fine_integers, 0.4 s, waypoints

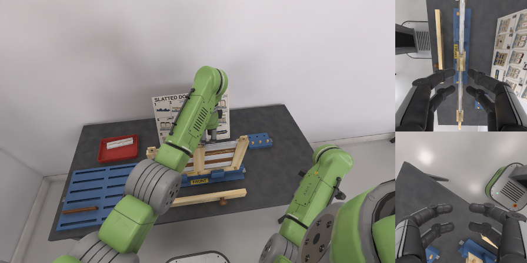R 300 -464 918, -5 -11 -99, -58 82 -6, 25, tips 18 -20 131, 18 20 131, -18 20 130, -18 -20 131. L 525 -107 1069, 0 2 -100, 100 0 0, 20, tips 18 18 146, 18 -18 147, -18 -18 147, -18 18 147. Base. Head -9 52. Camera 108 -14 1639, 61 -9 -78, -15 -99 0
30042,-46359,91785,9189,-29135,1309,2467,1839,-2031,13072,1842,2036,13057,-1842,1998,13046,-1842,-2010,13051,52465,-10735,106854,-22152,-22053,-242,1980,1845,1798,14641,1842,-1781,14661,-1842,-1799,14685,-1842,1759,14660,0,0,0,-1497,8999

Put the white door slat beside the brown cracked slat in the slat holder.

30022,-46346,91793,9187,-29136,1323,2458,1839,-2051,13018,1842,2030,13062,-1842,1933,13050,-1842,-2030,13061,52425,-19177,105475,-22263,-22166,-106,1994,1846,1735,14637,1842,-1764,14658,-1842,-1808,14680,-1842,1768,14656,-11,-10,-2,-1502,8999
